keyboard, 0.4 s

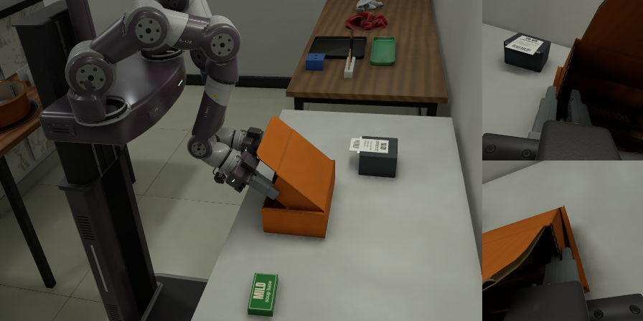R 23 741 1005, 78 59 -22, -34 10 -94, 2. L 67 748 1224, 96 19 -21, -20 -7 -98, 18. Base. Camera 1666, -4 53 84, 100 8 0

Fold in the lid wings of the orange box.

R> a1 f3 s2 i1 x2 L> a2 f2 w1
